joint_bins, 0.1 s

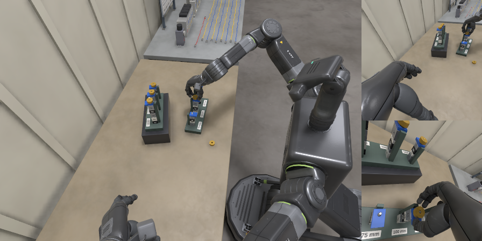R joints 135 31 -112 104 -98 79 -91, 540 -128 149, 0 0 -100, 95 -30 0, 32, tips 14 23 124, 24 71 125, 6 70 125, -10 40 65, -21 39 59. L joints 133 63 -76 45 116 -115 -17, 436 484 335, -22 -37 -90, -87 50 0, 96, tips 15 12 123, 21 -106 124, 4 -106 125, -13 -107 122, -28 -104 102. Torso joints 190. Base. Camera 257 557 871, 31 -56 -77, -91 -40 -8

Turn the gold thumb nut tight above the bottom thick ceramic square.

122 139 134 128 133 110 86 87 128 128 128 128 128 128 128 128 128 128 128 128 128 128 128 128 128 128 128 128 128 128 255 128 128 128 128 128 128 128 128 128 128 128 128 128 128 128 128 128 128 128
